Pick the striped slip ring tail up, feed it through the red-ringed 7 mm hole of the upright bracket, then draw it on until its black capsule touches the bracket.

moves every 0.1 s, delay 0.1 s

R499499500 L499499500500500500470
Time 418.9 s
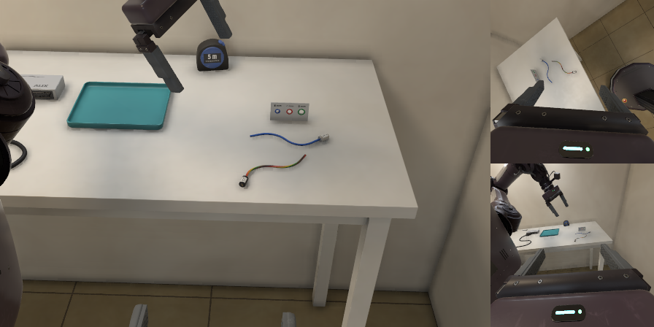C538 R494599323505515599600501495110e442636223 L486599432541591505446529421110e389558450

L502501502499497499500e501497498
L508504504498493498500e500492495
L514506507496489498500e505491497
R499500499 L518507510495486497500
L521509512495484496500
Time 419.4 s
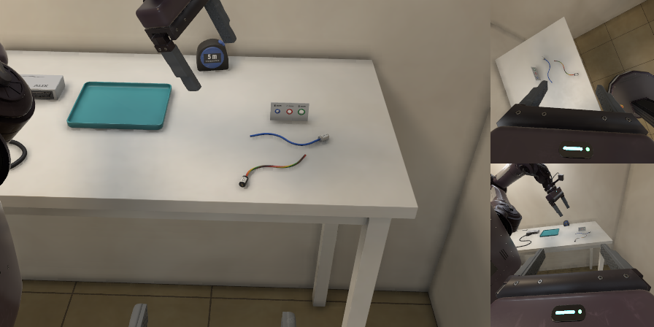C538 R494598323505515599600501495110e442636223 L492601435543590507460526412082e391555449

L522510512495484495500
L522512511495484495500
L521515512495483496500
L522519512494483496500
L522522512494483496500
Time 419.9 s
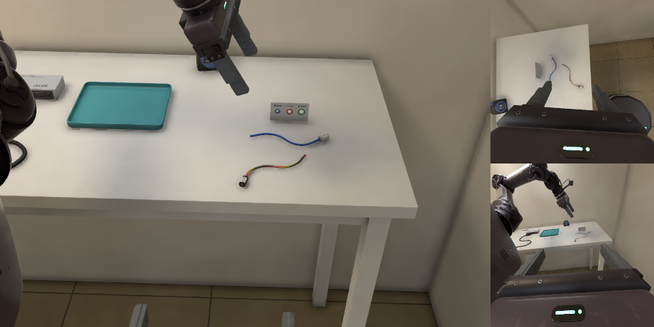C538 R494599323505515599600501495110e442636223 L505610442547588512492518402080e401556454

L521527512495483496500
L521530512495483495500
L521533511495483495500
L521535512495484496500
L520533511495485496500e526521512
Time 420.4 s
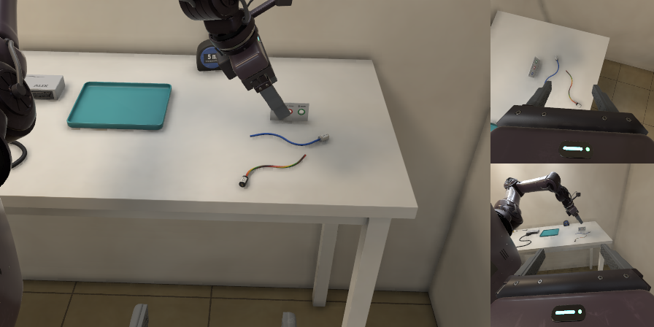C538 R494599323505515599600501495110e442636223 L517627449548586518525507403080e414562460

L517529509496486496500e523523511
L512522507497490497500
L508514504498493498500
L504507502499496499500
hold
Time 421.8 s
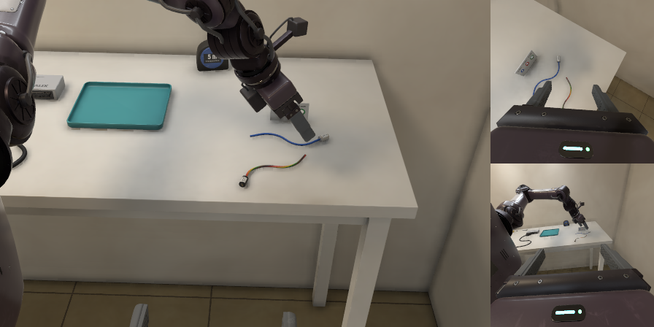C538 R494598323505515599600501495110e442637223 L524639452548585522541500409080e422570463

L499500500500500500460
L498509499500500500460
L498520499500500500460
L498528499499500500500
L498531499
L498528499500500500460
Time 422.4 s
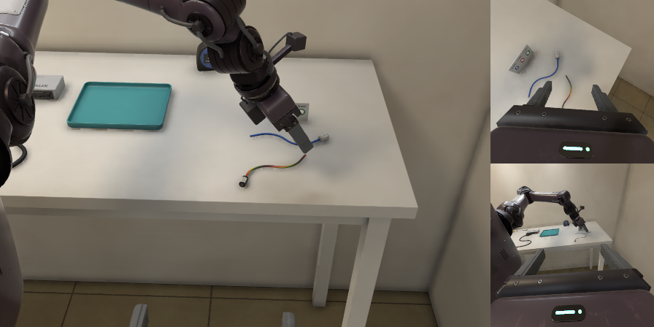C538 R494599323505515599600501495110e442637223 L524649452547585521541500409064e424573465

L498522499500500500460
L499517500500500500471
L500513501
L500510500
L499507499500500500500
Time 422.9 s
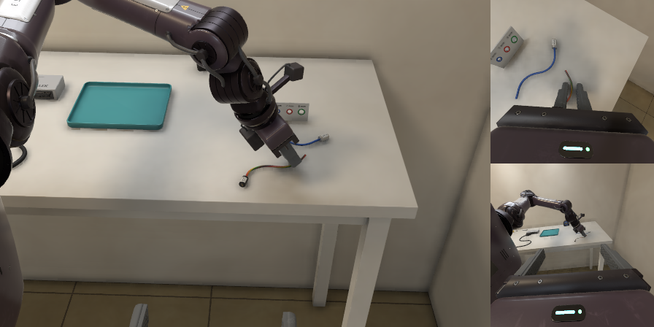C538 R494599323505515599600501495110e442637223 L524660452547586521542500409014e426578466

L499503499
hold
hold
L499500500500500500486
hold
hold
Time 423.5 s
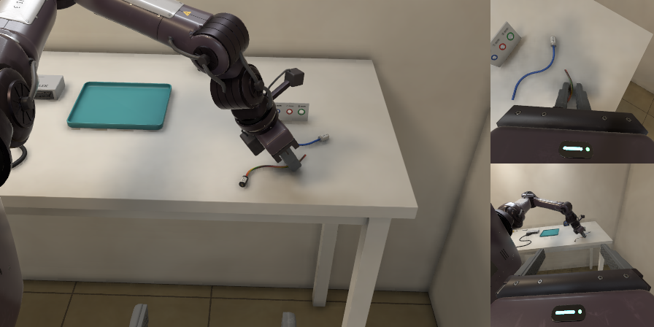C538 R494599323505515599600501495110e442637223 L524661452547586522542500409014e426579466

hold
hold
hold
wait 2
L498489501500497500500
L498480504500493500500
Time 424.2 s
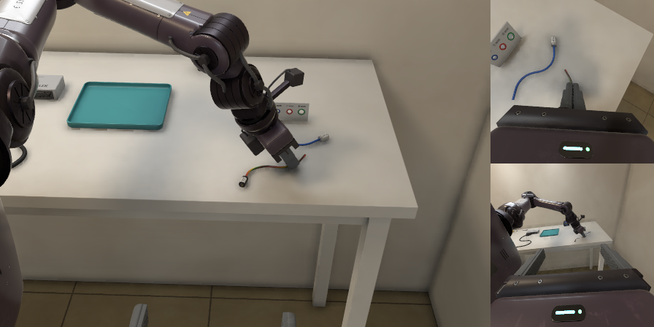C538 R494599323505515599600501495110e442637223 L524661453547586522542500409001e426579466

L500481512501489499500e506508501
L501489519502486500500e511511501
L500495523502484500500e512505500
L499498523502483500500e515492497
L499497522502483499500e517480494
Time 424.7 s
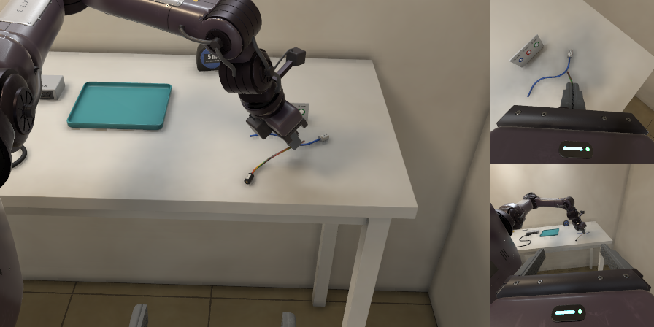C538 R494598323505515599600501495110e442636223 L525654461540585534563502422001e431580466

L497499519502483499500e518477492
L497498517502484499500
L497499516502485500500
L497499515502487500500
L497500513501489500500
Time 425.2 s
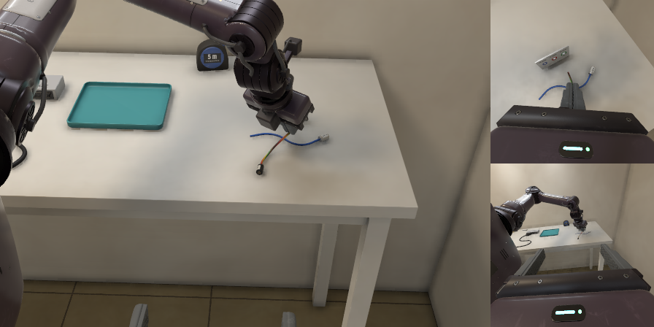C538 R494599323505515599600501495110e442636223 L524654472528583548584504445001e440570461

L498500511501493500500
L498500510501497500500
L498500506500499500500
hold
hold
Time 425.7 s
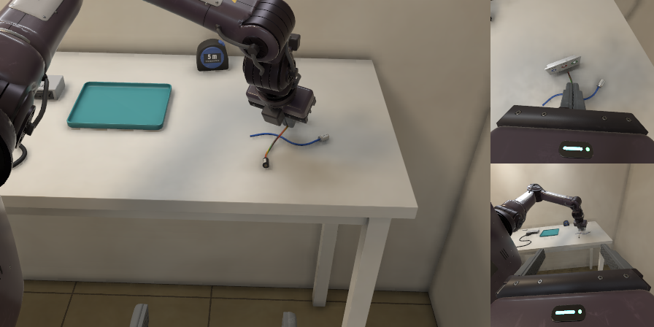C538 R494598323505515599600501495110e442636223 L524655477523583551588504453001e442570461

L499499499
hold
hold
hold
hold
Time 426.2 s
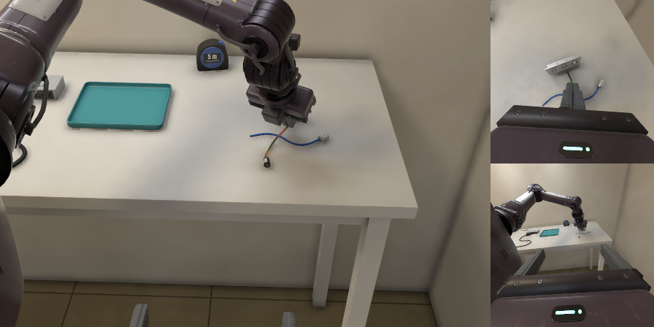C538 R494599323505515599600501495110e442636223 L524655477523583551588504453001e442570461

L498497500504500499500
L498496500508500499500
L498496500509500500500
L498496499509500500500
L498496499507500500500
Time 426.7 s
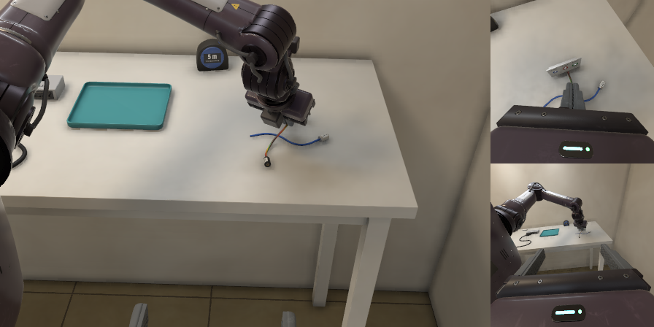C538 R494599323505515599600501495110e442636223 L523654477524577560588509454001e446567458

L498497500505500500500
hold
hold
hold
hold
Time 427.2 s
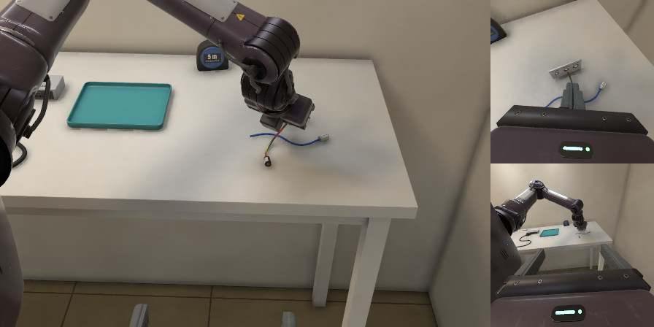C538 R494599323505515599600501495110e442636223 L523653477524573564588512454001e447566457

hold
L499499501503500499500
L499500502505500499500
L499501502504500500500
L499502502
L499501503
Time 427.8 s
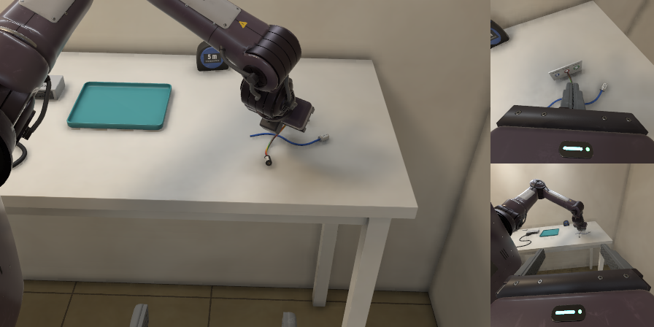C538 R494599323505515599600501495110e442636223 L523654478524569568588513455001e450565456

L498501503
L498500502
L499499502
hold
hold
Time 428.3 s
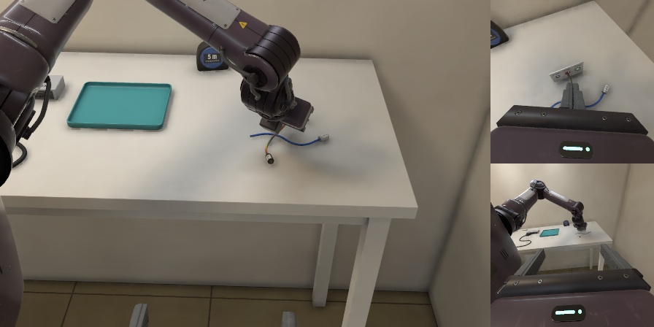C538 R494599323505515599600501495110e442636223 L523655480524569568588514455001e449566456

hold
L499499502500498500500
L500500505500496500500
L500501507500495500500
L500502508500494500500
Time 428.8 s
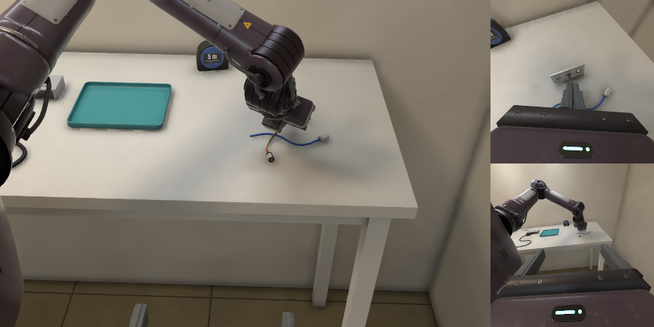C538 R494599323505515599600501495110e442636223 L524655482521569569590514459001e451565455

L500502509500494500500
L500501508500494500500
L499500506500495500500
L498500504
L499499502500499499500
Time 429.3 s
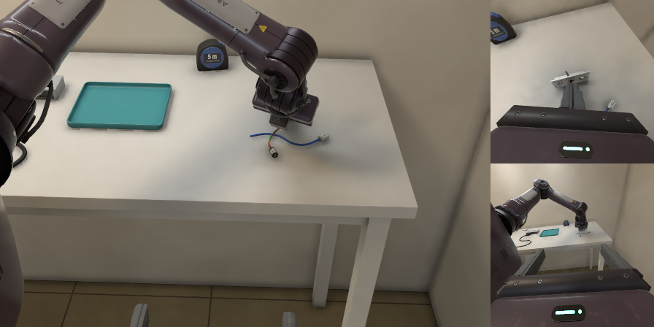C538 R494599323505515599600501495110e442636223 L524656486514570570594514468001e455566453

hold
hold
hold
hold
L498499500500500500511
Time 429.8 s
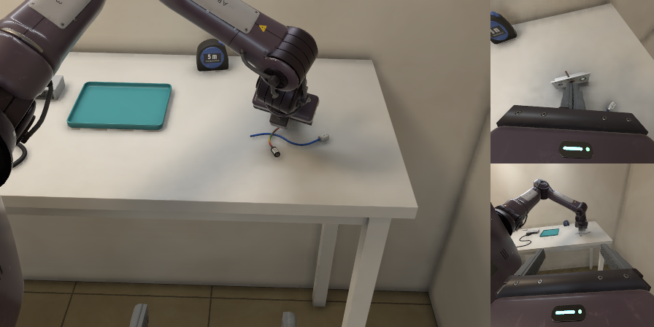C538 R494599323505515599600501495110e442636223 L524656486514570570594513468001e455566454

hold
hold
L499499499
hold
hold
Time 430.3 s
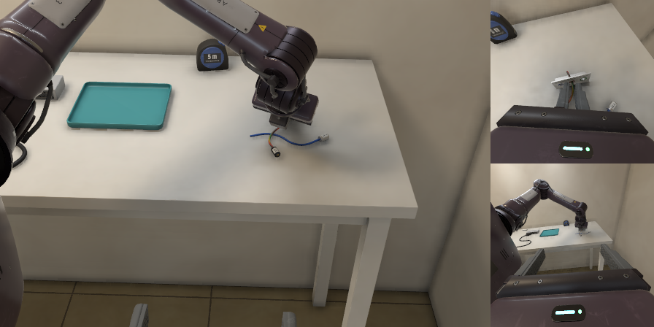C538 R494599323505515599600501495110e442636223 L524656486514570570594513468012e455566454

L499494499499499499500
L499485498495498496500
L498480499492496493505e480497508
L496481503489495492500e476498509
L496487507488494491500e474501510
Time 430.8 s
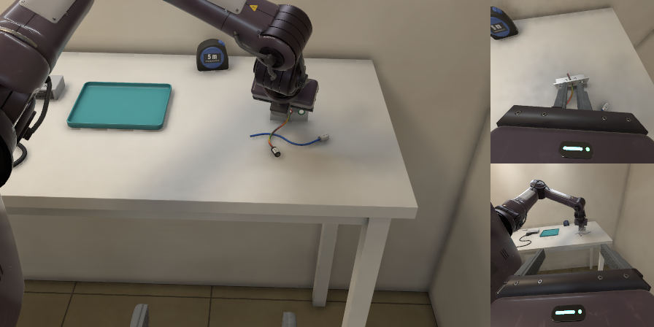C538 R494599323505515599600501495110e442637223 L523650486517576563596501473017e446565457

L496493511487494490500e473508512
L495498513487494490500e472516514
L494499513487494490500
L494499513487494490500e474525512
L495499512488495490500e477520508
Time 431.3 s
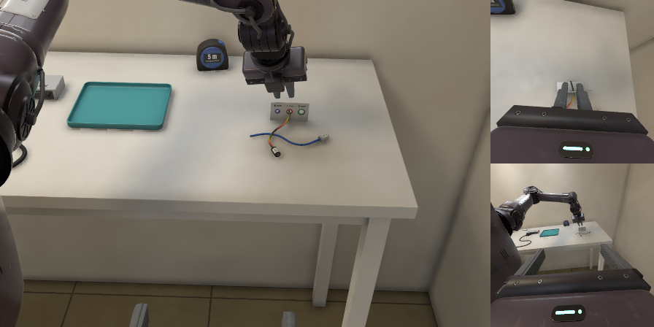C538 R494598323505515599600501495110e442636223 L521648493526586545597477487017e430575465

L497500509489495491500
L498503507491496492500
L500509505494497495500
L504514500497498497500
L505517498
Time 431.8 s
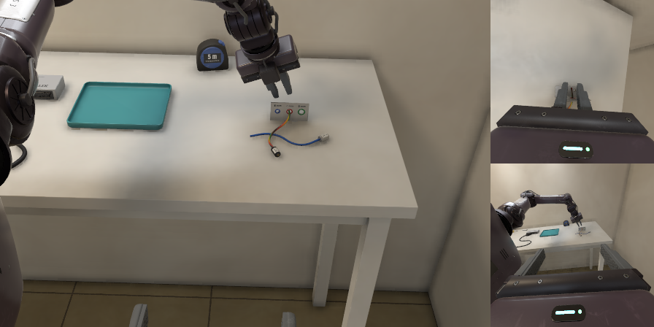C538 R494598323505515599600501495110e442636223 L522653497534588534594465497017e425579466

L504514498500500500500
L502508498
L500503498
hold
hold
